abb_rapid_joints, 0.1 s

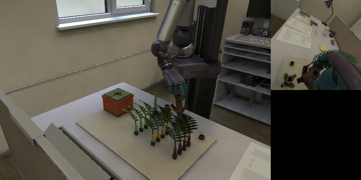R joints -68 27 -22 125 -93 -46 55, 212 357 216, -12 5 -99, -21 97 8, 22, tips 15 27 124, 24 63 126, 6 64 125, -10 43 56, -22 42 51. Torso joints 723. Base. Camera 575 1139 673, -18 -88 -45, -98 21 -1
MoveAbsJ [-67.7,26.9,-22.5,125.4,-93.5,-45.5,54.7], vmax, fine, tool0;
g_MoveTo 21.8;
Set_thumb [14.8,26.6,124.1];
Set_index [23.9,63.1,125.6];
Set_middle [6.1,63.8,124.7];
Set_ring [-10.1,43.1,55.9];
Set_little [-21.7,41.7,51.0];
Set_torso [723.4];
Set_base [0.0,0.0,0.0];

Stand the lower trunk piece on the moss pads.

MoveAbsJ [-63.1,23.1,-28.0,127.6,-98.2,-44.9,60.9], vmax, fine, tool0;
g_MoveTo 7.1;
Set_thumb [16.8,43.5,119.2];
Set_index [22.2,53.0,122.6];
Set_middle [5.9,56.9,121.9];
Set_ring [-10.2,43.4,55.8];
Set_little [-21.3,41.6,51.0];
Set_base [-0.1,0.0,0.0];
